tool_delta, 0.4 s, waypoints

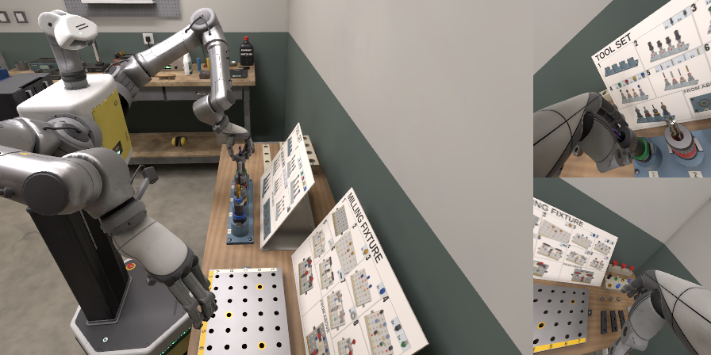R -143 441 322, 0 100 0, 86 0 -51, 104, tips 9 -10 133, 25 112 135, 7 113 135, -11 113 131. L -98 578 1031, 0 100 0, -90 0 -43, 34, tips 14 -25 133, 25 -75 135, 6 -76 136, -11 -70 131. Base. Camera 735, 0 55 84, 100 0 0

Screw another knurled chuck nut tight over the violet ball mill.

R500500500 L499501501499500601485t501479495i499513496m500507498r500499500 B500500500
